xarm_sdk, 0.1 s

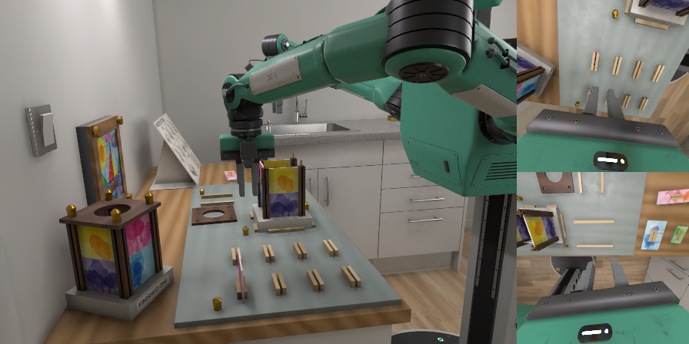R 468 -402 1110, 0 1 -100, 18 -98 -1, 31. L 621 108 987, 0 -1 -100, -100 -1 0, 17. Base. Camera 688 881 1225, -11 -96 -25, -99 12 -3
right.set_servo_cartesian([468.3, -402.4, 1110.5, -179.3, 0.1, 10.3])
right.set_gripper_position(243)
left.set_servo_cartesian([621.4, 107.6, 987.3, 180.0, -0.6, -89.4])
left.set_gripper_position(132)
base.move(0.0, 0.0, 0.0)

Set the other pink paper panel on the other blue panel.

right.set_servo_cartesian([468.2, -402.5, 1110.8, -179.3, 0.1, 10.3])
left.set_servo_cartesian([634.5, 159.5, 971.5, 180.0, -0.4, -89.4])
base.move(-0.1, 0.1, 0.0)
